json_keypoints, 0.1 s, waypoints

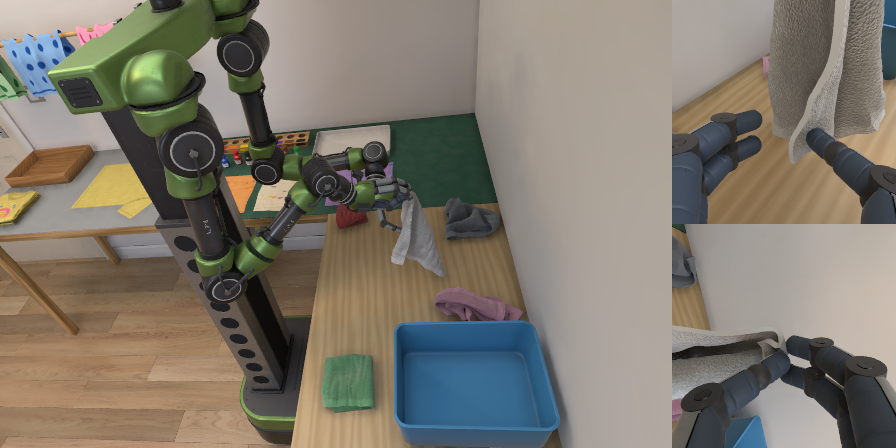R 480 -45 338, 94 25 -24, 28 -10 96, 0, tips 0 -4 142, 12 10 147, -12 3 143. L 472 41 157, 61 -62 -50, -76 -63 -15, 35, tips 0 27 145, 12 -26 146, -12 -25 147. Base. Camera 508 -933 1062, -18 73 -66, 98 9 -17
{"right": {"points": [367.8, -75.0, 366.9, 477.6, -44.3, 328.2, 483.1, -46.3, 347.3], "thumb": [0.0, -4.0, 141.7], "index": [11.5, 10.0, 146.7], "middle": [-11.5, 2.9, 143.5]}, "left": {"points": [398.4, 114.6, 216.9, 450.6, 23.3, 152.9, 492.5, 58.1, 161.1], "thumb": [0.0, 26.7, 145.4], "index": [11.5, -25.6, 146.5], "middle": [-11.5, -25.3, 146.7]}, "base": [0.0, 0.0, 0.000]}

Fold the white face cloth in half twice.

{"right": {"points": [367.4, -75.9, 367.2, 477.2, -45.1, 328.5, 482.7, -47.2, 347.6], "thumb": [0.0, 3.6, 138.5], "index": [11.5, -1.8, 141.5], "middle": [-11.5, -1.2, 141.9]}, "left": {"points": [374.9, 136.4, 236.2, 427.5, 46.1, 171.2, 469.5, 80.9, 180.3], "thumb": [0.0, 26.5, 145.3], "index": [11.5, -25.2, 146.4], "middle": [-11.5, -25.1, 146.7]}, "base": [-0.1, 0.1, 0.000]}
